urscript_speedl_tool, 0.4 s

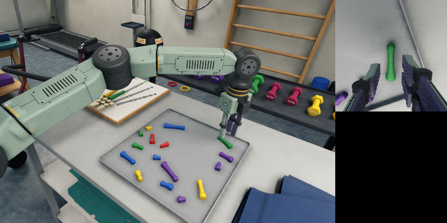R 226 453 575, 0 100 0, 86 0 52, 30. Base. Camera 511, 3 55 83, 100 -5 0

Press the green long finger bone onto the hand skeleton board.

speedl(in_tool([0.000, -0.001, 0.020, 0.00, 0.00, -0.01]), a=5)
rq_move(191)
set_base([0.000, 0.000, 0.000])
